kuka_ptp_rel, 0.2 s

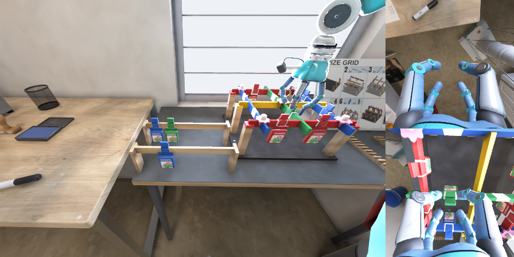R joints 69 101 -103 109 -85 52 -87, 315 -539 934, -2 0 -100, 24 -97 -1, 44, tips 0 -29 123, 28 0 123, 0 28 123, -28 0 123. L joints 84 78 -78 126 -81 82 -22, 366 283 1082, 0 0 -100, 6 -100 0, 48, tips 0 31 123, 31 0 123, 0 -31 123, -31 0 123. Torso joints 534. Base. Head -32 38. Camera 150 -46 1141, 67 -42 -62, -53 -85 0

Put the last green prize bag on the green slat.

R: PTP_REL {A1 2.45, A2 0.42, A3 2.18, A4 1.96, A5 0.34, A6 4.13, A7 5.85}
R: GRIP(48.2)
L: PTP_REL {A1 -0.01, A2 -0.10, A3 -0.02, A4 -0.15, A5 0.00, A6 0.02, A7 -0.06}
L: GRIP(48.2)
